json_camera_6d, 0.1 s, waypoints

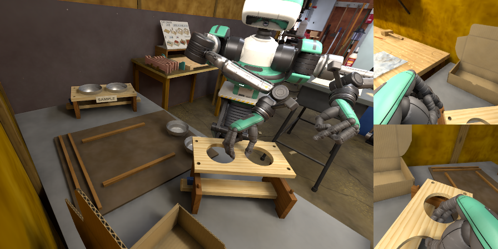R 166 95 572, -10 99 12, -99 -8 -11, 26, tips 15 26 124, 23 68 126, 6 67 125, -10 43 56, -22 42 51. L 363 36 504, -74 65 17, -18 -44 88, 0, tips 21 -44 80, 18 -48 124, 6 -43 74, -10 -40 66, -22 -39 60. Base. Camera 502, 11 -84 -53
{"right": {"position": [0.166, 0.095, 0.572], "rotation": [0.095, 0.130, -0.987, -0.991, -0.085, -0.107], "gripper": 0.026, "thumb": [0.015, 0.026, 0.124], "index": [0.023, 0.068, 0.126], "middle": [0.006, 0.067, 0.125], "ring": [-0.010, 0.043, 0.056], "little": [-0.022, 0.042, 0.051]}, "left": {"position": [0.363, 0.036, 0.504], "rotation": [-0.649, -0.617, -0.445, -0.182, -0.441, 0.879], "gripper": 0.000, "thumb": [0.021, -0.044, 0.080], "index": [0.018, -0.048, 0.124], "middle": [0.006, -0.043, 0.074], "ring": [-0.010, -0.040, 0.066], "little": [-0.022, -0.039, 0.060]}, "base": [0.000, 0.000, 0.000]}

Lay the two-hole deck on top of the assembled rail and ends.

{"right": {"position": [0.167, 0.098, 0.566], "rotation": [0.095, 0.129, -0.987, -0.991, -0.084, -0.107], "gripper": 0.012, "thumb": [0.018, 0.057, 0.113], "index": [0.021, 0.050, 0.120], "middle": [0.005, 0.050, 0.118], "ring": [-0.010, 0.043, 0.056], "little": [-0.021, 0.041, 0.052]}, "left": {"position": [0.363, 0.036, 0.504], "rotation": [-0.649, -0.617, -0.445, -0.183, -0.441, 0.879], "gripper": 0.000, "thumb": [0.021, -0.044, 0.081], "index": [0.017, -0.048, 0.124], "middle": [0.006, -0.043, 0.074], "ring": [-0.010, -0.040, 0.067], "little": [-0.022, -0.039, 0.060]}, "base": [0.000, 0.000, 0.000]}
